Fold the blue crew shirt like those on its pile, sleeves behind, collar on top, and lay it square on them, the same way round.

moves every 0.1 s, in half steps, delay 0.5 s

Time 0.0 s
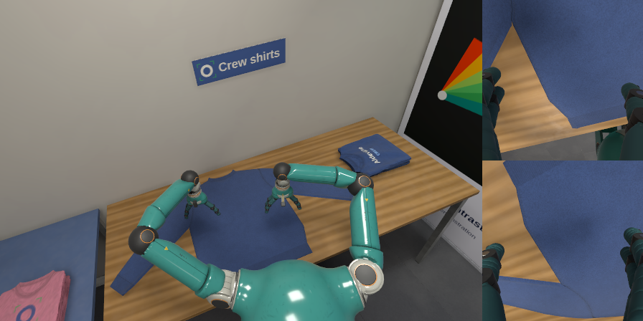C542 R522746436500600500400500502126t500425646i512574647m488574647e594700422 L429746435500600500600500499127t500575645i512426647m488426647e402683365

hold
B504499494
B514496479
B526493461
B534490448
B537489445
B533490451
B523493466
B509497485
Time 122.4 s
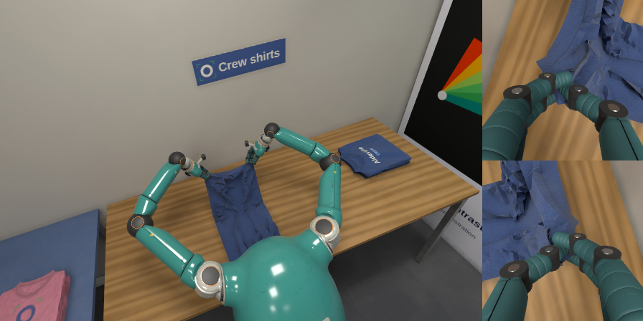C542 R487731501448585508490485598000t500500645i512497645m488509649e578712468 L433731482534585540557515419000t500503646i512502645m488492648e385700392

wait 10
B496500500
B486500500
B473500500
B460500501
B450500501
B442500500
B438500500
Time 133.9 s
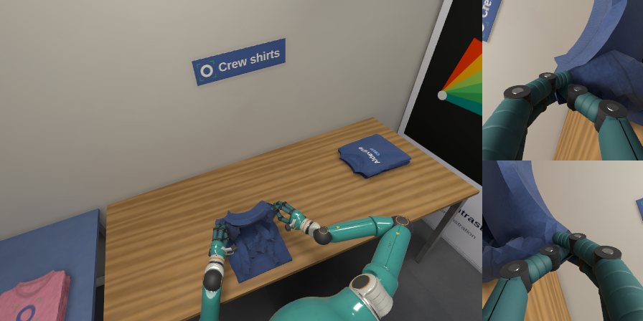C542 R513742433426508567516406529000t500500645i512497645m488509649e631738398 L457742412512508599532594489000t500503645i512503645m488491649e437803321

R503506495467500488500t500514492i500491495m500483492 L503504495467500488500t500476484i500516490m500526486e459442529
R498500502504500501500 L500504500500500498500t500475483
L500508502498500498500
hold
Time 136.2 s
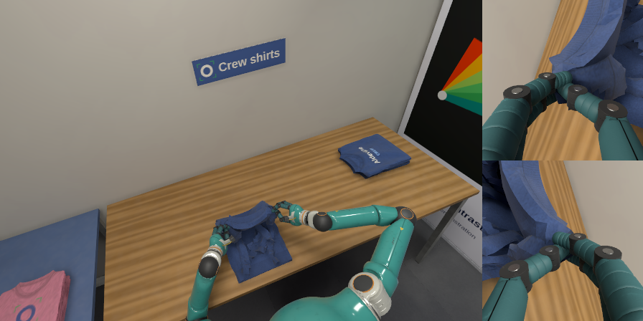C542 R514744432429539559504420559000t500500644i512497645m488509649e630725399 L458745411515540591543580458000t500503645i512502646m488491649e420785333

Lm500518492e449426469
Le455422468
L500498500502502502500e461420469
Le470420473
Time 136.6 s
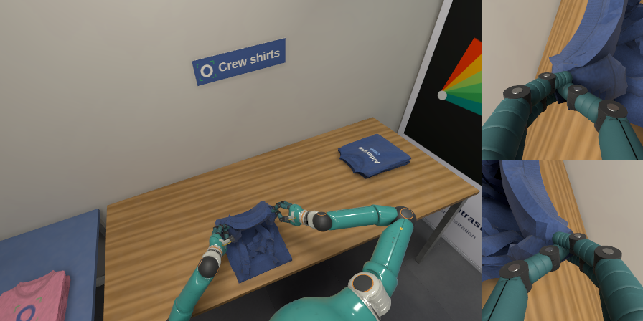C542 R514744432429539559504419559000t500500644i512497645m488509649e630725399 L458745411515540590544580458000t500503645i512502646m488491649e408775327

L500498500500500500500e475422476
Le482424481
L502500500e486428482
Le491430484
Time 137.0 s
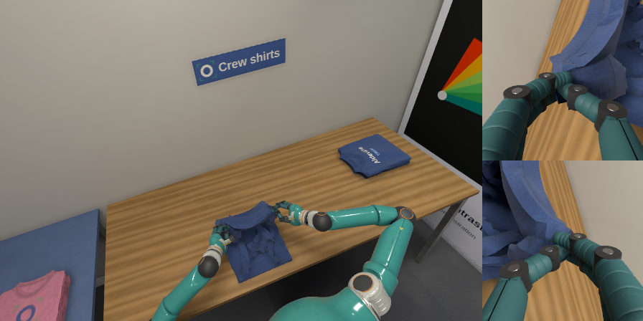C542 R514744432429539559504419559000t500500644i512497645m488509649e630725399 L458745411515540590544579458000t500503645i512502646m488491649e397759321

Le495436487
Le498444488
Le498450488
hold
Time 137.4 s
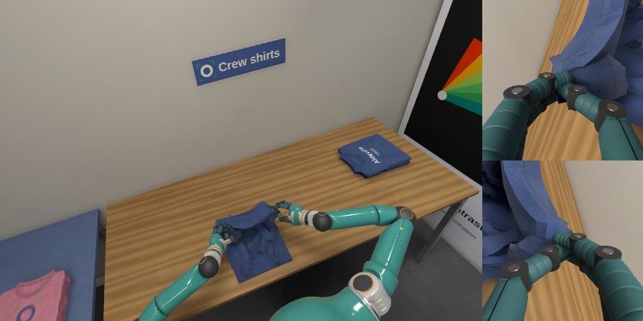C542 R514744432429539559504419559000t500500644i512497645m488509649e630725399 L458745411514540591543580458000t500503645i512502646m488491649e392742316

hold
hold
hold
hold
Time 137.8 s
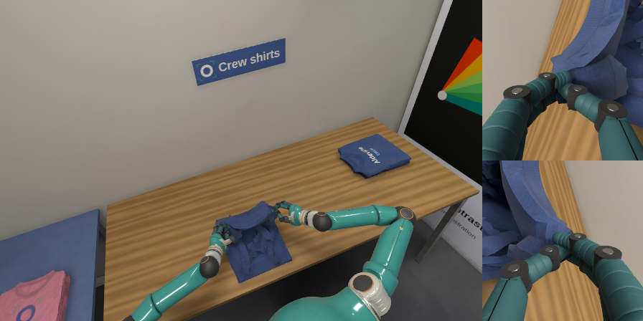C542 R514744432429539559504419559000t500500644i512497645m488509649e630725399 L458745411515540591543580458000t500503645i512502646m488491649e391726312

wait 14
R500500500496500499500 L500498500498500498500
R500500500491500498500 L500498500493500497500
R500500498487500494500 L500498498487500494500
R502500498482500493500 L498502498480500494500
R502502498478500492500 L498502498478500492500
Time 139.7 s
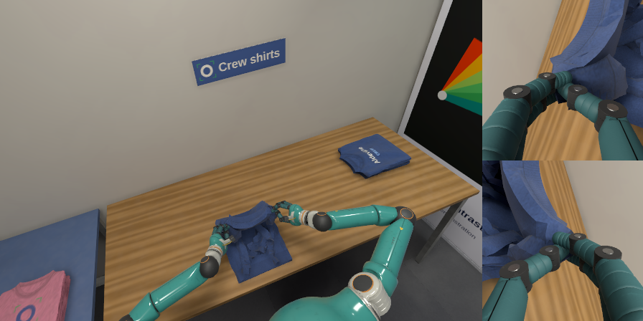C542 R514744432429539559504419559000t500500644i512497645m488509649e630725399 L458745411515540590543580458000t500503645i512502646m488491649e391725312

R502504498476500491500 L501504496476500491500
R501506496476500491500 L503504493474502491500
R501508494474500491500 L503504493474502491500
R502508491473500489500 L502506491474500491500e506486511
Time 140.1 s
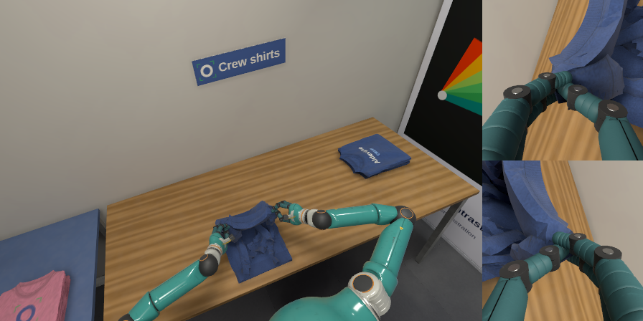C542 R514744432430544556503423564000t500500644i512497645m488509649e629724399 L458745411516544588545576454000t500503645i512502646m488491649e391724312

R502510491473500489500 L502508491474500491500e504488511
R502512491476500491500 L502510489476502492500e507492513
R504512489478496490500 L504512489476506494500
R505522485484488489500 L507522484482514500500
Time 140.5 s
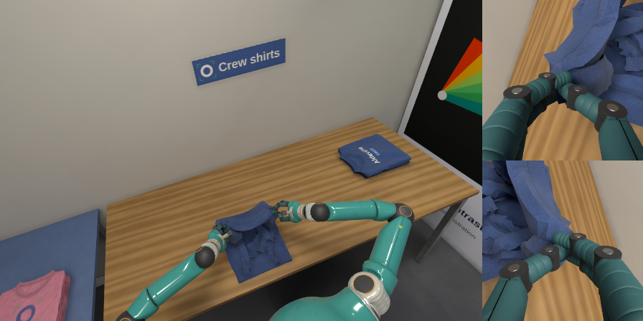C542 R514745431433557548499435576000t500500644i512497645m488509649e627722401 L458746410519558579549564441000t500503645i512502646m488491649e392721314

R507528482489482488500 L508526480486520503500
R509540474493478487500 L509538474487522505500
R510544469493476487500 L511544471487522505500
R510546469494478489500 L513546471489520504500
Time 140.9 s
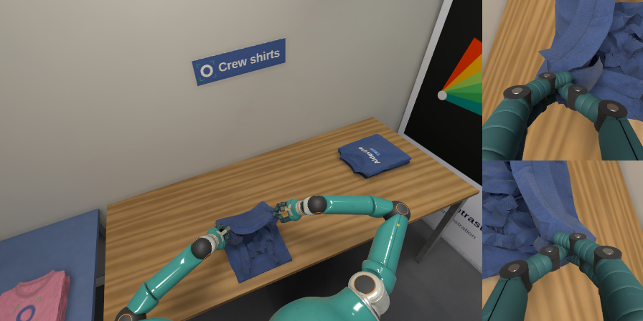C542 R515747429438570536494451587000t500500644i512497645m488509649e624720402 L459747408524570567553549430000t500503645i512502646m488491649e393719317

R511544471496482491500 L513544473491518504500
R508534476496486493500 L510536478493514504500
R505524483497490495500 L505524485495510503500
R502514491 L502512491
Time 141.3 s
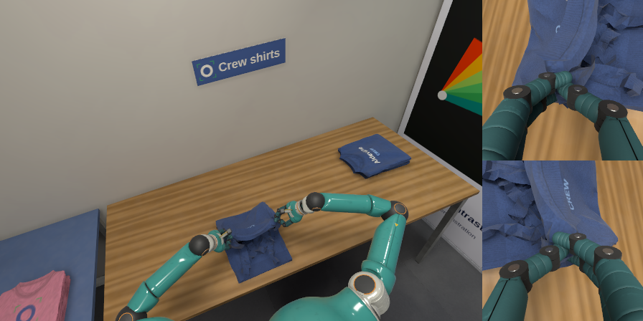C542 R516754424441578521480460590000t500500644i512497645m488509649e624722403 L460754403531578554543540419000t500503645i512502646m488491649e393720317

L502504498498502500500
hold
hold
hold
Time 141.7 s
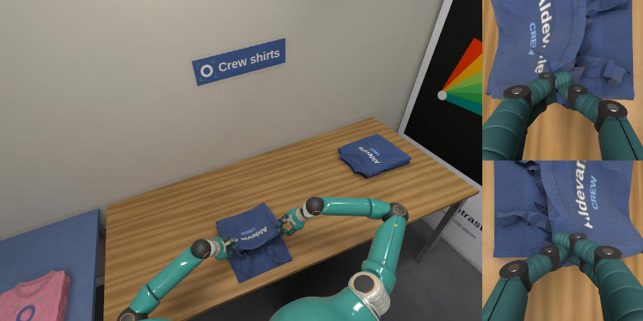C542 R519763418445583511465465587000t500500644i512497645m488509649e624724403 L463763397535582544530535411000t500503645i512502646m488491649e392723317

hold
hold
L500500498
hold
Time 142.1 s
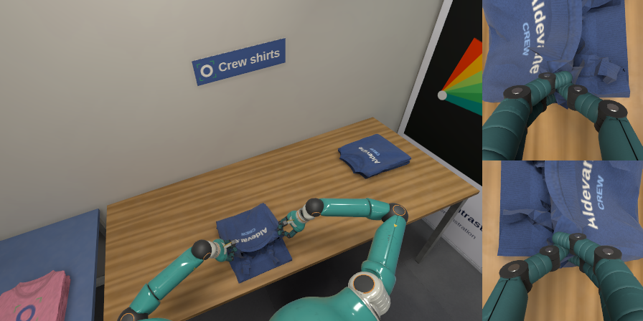C542 R519765417446583509463467587000t500500644i512497645m488509649e624725403 L463764396535583542528534410000t500503645i512502646m488491649e392723317

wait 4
R501504496500498500500 L501506496500502500500
R502510491500494500500 L502512491500506500500
R506518487500490498500 L506520487498510502500
R507522484499486496500 L509526482498514502500
R506530480499484496500 L510536478498518502500
R508536476500482498500e505506497 L509540476496520503500e499504494
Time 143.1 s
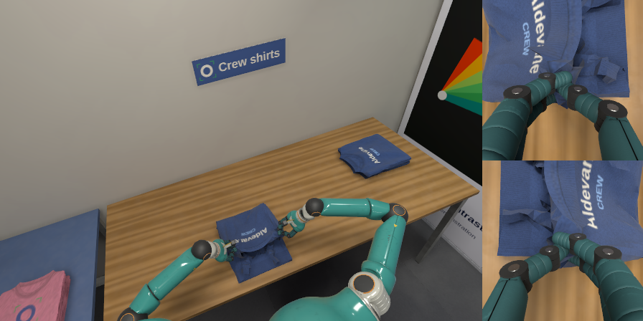C542 R519765417446583509463467586000t500500644i512497645m488509649e624725403 L463764396535583542528534410000t500503645i512502646m488491649e392723317

R507538474500480498500 L509540476496520503500e500506498
R509540476501480496500 L509540476498520502500
R509542476501480496500 L509542476498520502500
R507542474500480498500 L510540478498520500500
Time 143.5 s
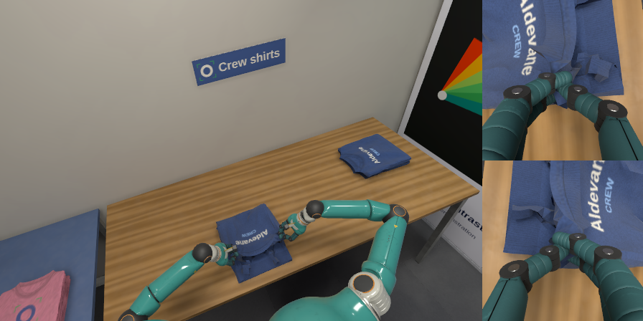C542 R520769414446584504455467583000t500500644i512497645m488509649e625726403 L465769393538584539519534408000t500503645i512502646m488491649e392725316

R508540476500482500500 L510538480498516500500
R508538478500486500500 L509534482498514500500
R505530485500490500500 L506526487500510500500
R504520489500492500500 L504518489500506500500
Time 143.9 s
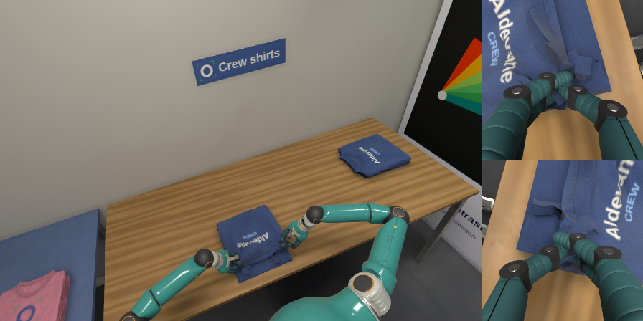C542 R522778408448586497443468575000t500500644i512497645m488509649e626728402 L467778387542585531505532405000t500503645i512502646m488491649e391727315

R503510493
hold
hold
hold
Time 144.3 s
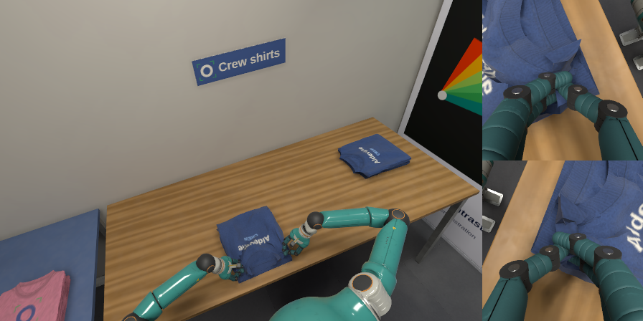C542 R523786403449586490434469568000t500500644i512497645m488510649e627732402 L469786383545586525493531405000t500503645i512502646m488491649e391731315

hold
hold
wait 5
R501504496 L499504496
R502506491 L500508492
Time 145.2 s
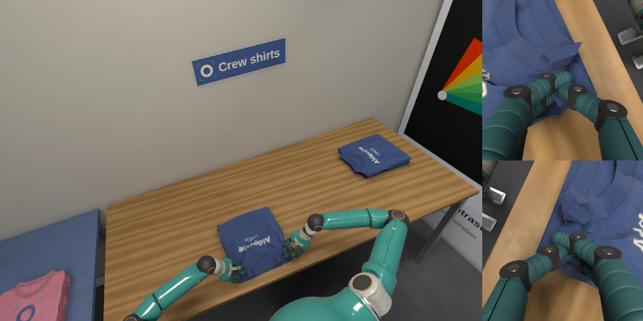C542 R524788402450586489432468566000t500500644i512497645m488510649e627733401 L469787382545586525492531405000t500503645i512502646m488491649e391732314

R502508491 L502508489
R502506491 L500506490
L501504494
R502502498
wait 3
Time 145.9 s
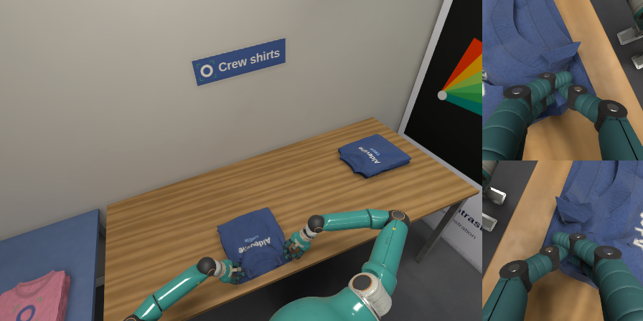C542 R524789401450586489432468566000t500500644i512497645m488510649e628734401 L469789381545586525492531405000t500503645i512502646m488491649e391732314

hold
hold
hold
Rt500510494i500494497m500485493 Lt500488493i500507496m500515493
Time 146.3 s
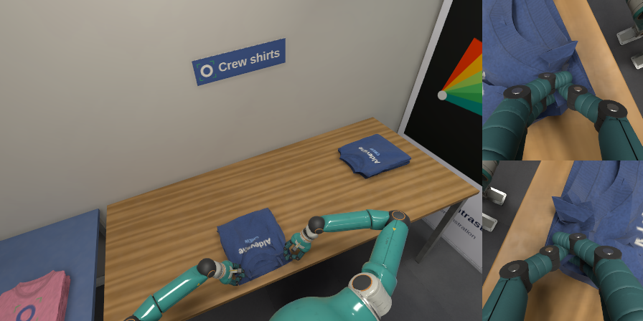C542 R524789400450586489432468566000t500500644i512497645m488510649e628734401 L470789380545586525492531405000t500503645i512502646m488491649e390732313

Rt500496499i500507500m500497496 Lt500502498i500493500m500503496
Rt500480501i500517501m500510498 Lt500518500i500484500m500489498
Rt500476501i500522501m500515498 Lt500521500i500479500m500484498
Rt500473502m500516499 Lt500524501i500480502m500483499
Rt500486501i500517502m500510500 Lt500512500i500484501m500489499
Rt500495500m500504500 Lt500505500m500496500
hold
Rt500501500 Lt500499500
R502500500i500501500 L500500498i500501500
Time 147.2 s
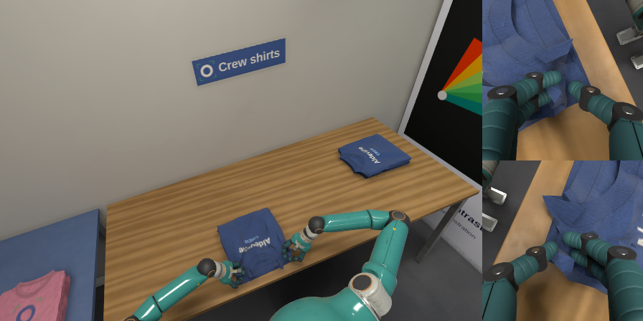C542 R524789400450586489432469566023t500478645i512515646m488521646e628734401 L470789380545586524492531405024t500522645i512484646m488479647e390732313

R504500497 L499500494t500496499i500504499m500503499
R507498495 L498500492t500493498i500507499m500506499
R507496495 L498498492t500492498
R507494495 L498494492t500496499
R507492495 L498492492t500499500
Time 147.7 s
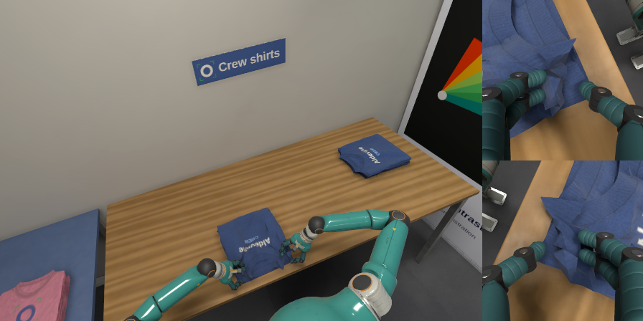C542 R524789400450586489432469566035t500473645i512524647m488525646e628734401 L470789380545586524492531405035t500527645i512475646m488475646e390732313

R507490495 L498488492t500507502i500494501m500495501
R505486495 L498484492500502500500i500493501m500495501
R504480497 L498480492
R504474497 L499476494
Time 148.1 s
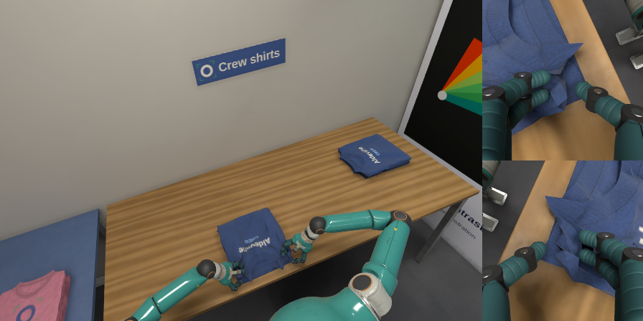C542 R526789399450586489432468566034t500474645i512525647m488525646e629733400 L469789378545586525492531405025t500521644i512480645m488479646e390731312

R504470497 L499472496
R502476498 L500476498
hold
hold
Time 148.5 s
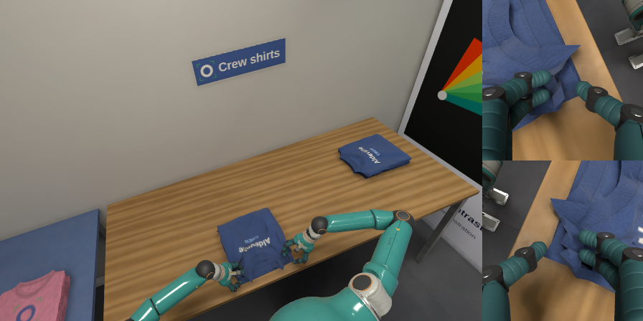C542 R527787398450586489432468566034t500474645i512525647m488525646e631731399 L469786377545586524491531405030t500524645i512478646m488477646e390729310

hold
R500498500506490499500 L500498502492486500500
R498494502512478498500 L500494502483470497500
R496492503520466496500e482496514 L501492504475454495500e505490517
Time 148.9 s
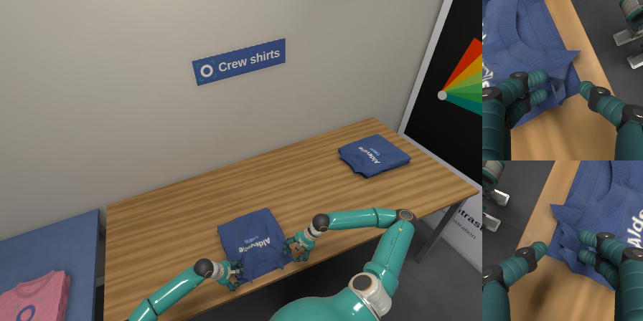C542 R528781398450586489432468566034t500474645i512525647m488525646e631728398 L469781376545586524491531405034t500526645i512475646m488475646e390727309

R494490501526456495500e479496516 L501490504466440492500e504486522
R494488501529448494500e475500519 L501488504462426491500
R495488503531442494500e471502520 L501488506460418492500
R495490503529440492500e467500521 L503490505460414494500
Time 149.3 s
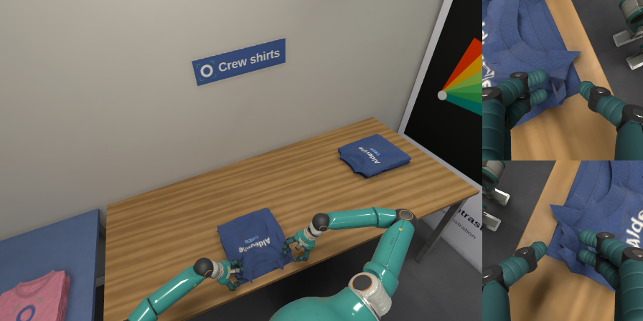C542 R528781398451586489429467562034t500474645i512525647m488525646e630728399 L469780376544587524498527404034t500526645i512475646m488475646e390727310

R493488504529438492500 L503488505460412494500
R495492503527438493500 L501492506462412495500
R495492503525438491500 L501492506464412495500
R495492503525436491500 L503492505467410496500
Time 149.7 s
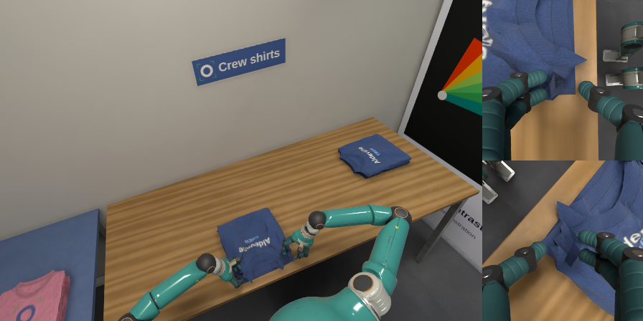C542 R527779398457590490414462533034t500474645i512525647m488525646e627728402 L469778377539590521537506407034t500526645i512475646m488475646e391725314

R494494501523436491500 L503494504469408498500
R495496503521436492500 L501496506472408501500
R495498503520434490500 L501498506474408501500e516484531
R493500504518434490500e462496516 L503498505476408503500
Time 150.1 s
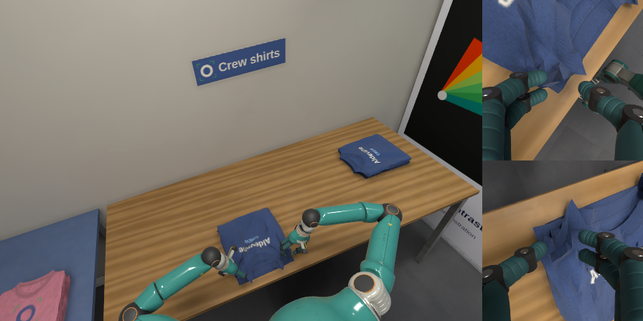C542 R526777399466594492408465483034t500474645i512525647m488525646e620728406 L469776378531594516584481450034t500526645i512475646m488475646e393722321

R492500502516434491500 L501500506478408502500
R495500503515434491500 L501500506480406504500
R495504503514434489500 L503502505483406505500
R495504503512434487500 L503504505485406507500e520486531
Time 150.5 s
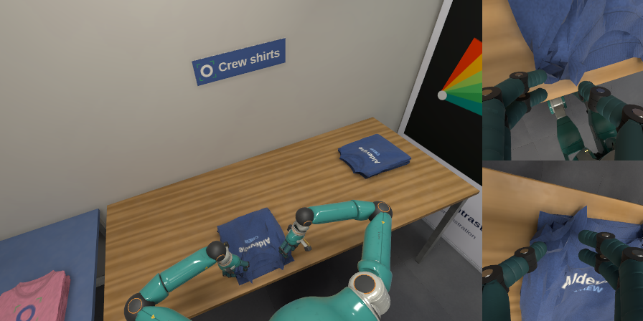C542 R525775400476597494426477437034t500474645i512525647m488525646e613729410 L469775379522597512595476518034t500526645i512475646m488475646e396721328

R494504501510434488500 L501506506485406507500
R494504501508438490500 L501504506489412506500
R494508501506446491500 L501506504491422508500
R496504503504458491500 L503502504495440507500e515488515
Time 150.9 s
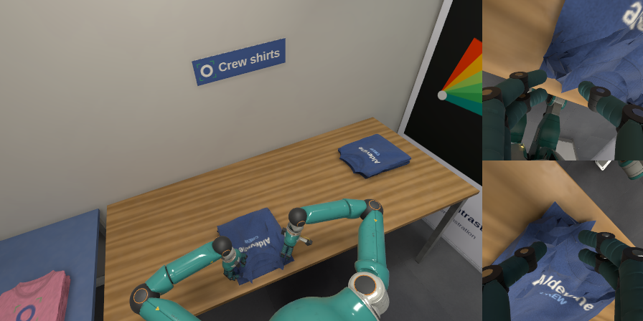C542 R524775400485599496464491407034t500474645i512525647m488525646e605728413 L469775380513599507561486578034t500526645i512475646m488475646e400719334

R498502502503470493500 L500502502497458505500
R498500500502484498500 L500502500498476502500
R498502498500494500500 L500502500
R500500500
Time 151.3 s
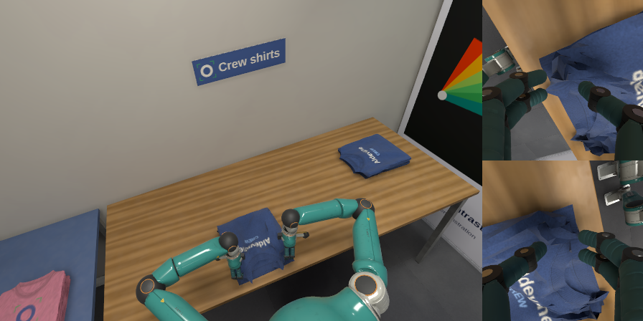C542 R523776401495600499511499401034t500474645i512525647m488525646e598729415 L469776381504600502499498600034t500526645i512475646m488475646e404717340

hold
hold
R502506500 L500504500502500502500
R502512502502500502500 L498512498504500501500
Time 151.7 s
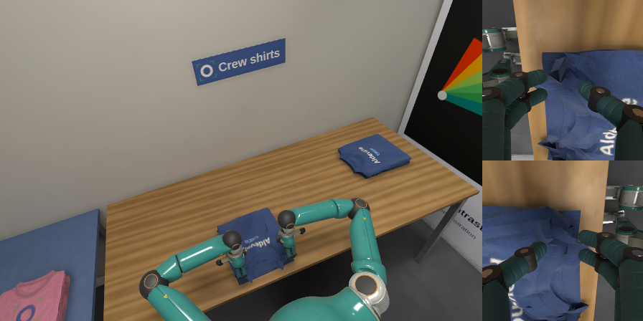C542 R522777401500600500534500406034t500474645i512525647m488525646e595729415 L469777381500600500465500594034t500526645i512475646m488475646e406715342

R504520501506500501500 L497520496504500501500
R507524503507500503500 L495524497507500503500
R507528503507500503500 L496528499507500503500
R507526503507500503500 L498528498507500503500
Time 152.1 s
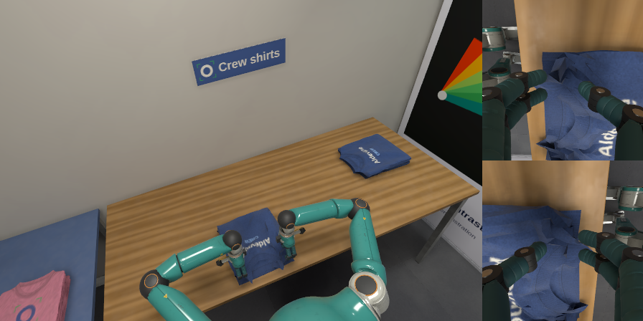C542 R522777401500600500535500406034t500474645i512525647m488525646e595729415 L469777381500600500465500594034t500526645i512475646m488475646e406715342

R503522504507500503500 L498522498507500503500
R502516502 L498516498
R502518500 L500518498
R502522500 L500522500
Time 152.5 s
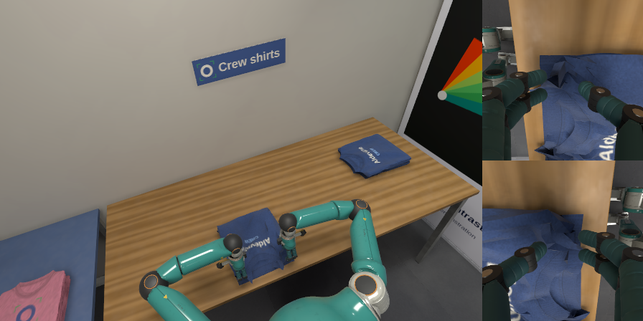C542 R523781402499600503535503406034t500474645i512525647m488525646e596731415 L469780381498600504465496594034t500526645i512475646m488475646e405717342

R500522500 L500522500
R498518500 L500518500
R500514500 L500514500
R500510500 L500510500
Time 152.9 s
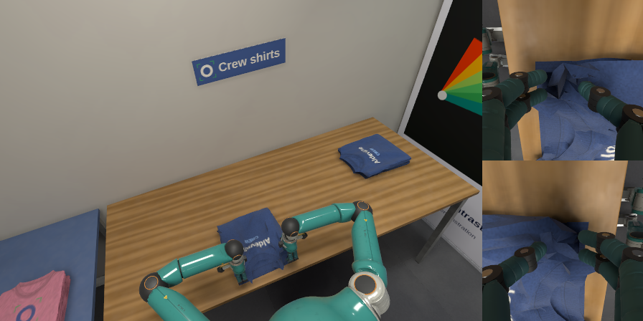C542 R524786402497600508535508407034t500474645i512525647m488525646e598733415 L468785381497600508465491593034t500526645i512475646m488475646e405719342

L500506500
hold
hold
hold
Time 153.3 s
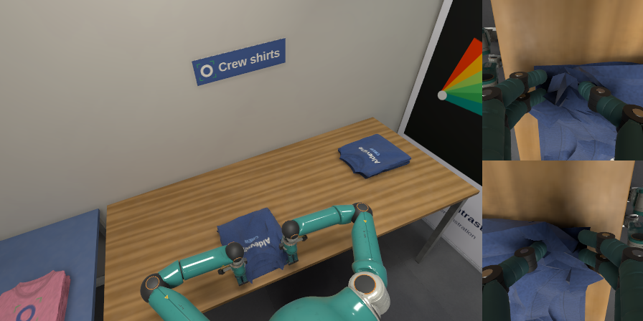C542 R524790402497600508535508407034t500474645i512525647m488525646e598736414 L468790381497600508465492593034t500526645i512475646m488475646e405721342

hold
R500506502t500505500i500494499m500496500 L498506502t500495500i500504500m500505500
R499510504 L499508504
R499510506 L497508505i500504500
R499508506t500505500i500496500m500496501 L497506505t500495500i500504500m500504500
R499508506t500505500i500496500 L497506505t500495500i500504500m500504500
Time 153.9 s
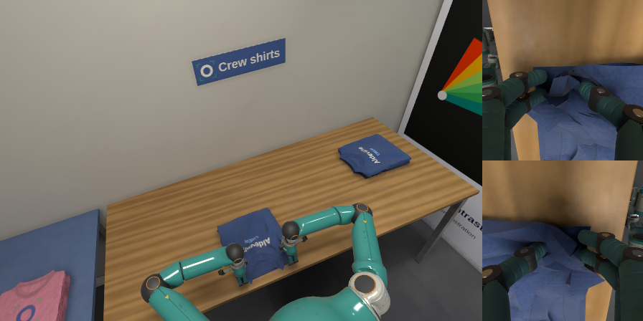C542 R524791402497600508535508407034t500474645i512525647m488525646e598736414 L468791381497600508465492593034t500526645i512475646m488475646e405722342

R499508504t500505500m500497501 L497506507t500495500i500504500
R499508504t500505500i500496500m500496500 Lt500495500i500504501m500504501
R499508506t500505500i500496500m500496500 L497506505t500495500i500504501
R499508506t500505500i500496501 L497506505t500494500i500505500m500504500
